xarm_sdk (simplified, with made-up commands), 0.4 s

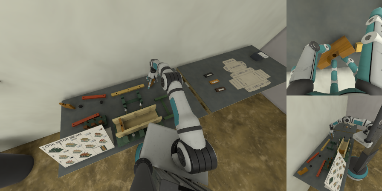R 706 312 82, 0 0 -100, 39 92 0, 41, tips 0 -29 147, 111 -36 131, 17 23 147, -17 23 146, -113 -37 129. Base. Camera 8 209 949, 48 14 -86, 29 -96 0
arm.set_servo_cartesian([706.3, 312.1, 81.8, -179.9, -0.1, 157.3])
arm.set_gripper_position(223)
arm.move_thumb(0.0, -28.9, 146.9)
arm.move_index(111.4, -36.0, 130.6)
arm.move_middle(16.9, 23.4, 146.6)
arm.move_ring(-16.6, 23.1, 146.5)
arm.move_little(-112.7, -36.8, 128.9)
base.move(0.0, 0.0, 0.0)

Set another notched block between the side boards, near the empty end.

arm.set_servo_cartesian([706.4, 311.9, 71.7, -180.0, -0.1, 157.3])
arm.set_gripper_position(222)
arm.move_thumb(0.0, -28.4, 146.8)
arm.move_index(113.4, -36.6, 128.6)
arm.move_middle(16.4, 23.0, 146.6)
arm.move_ring(-16.6, 23.2, 146.4)
arm.move_little(-113.0, -37.0, 128.7)
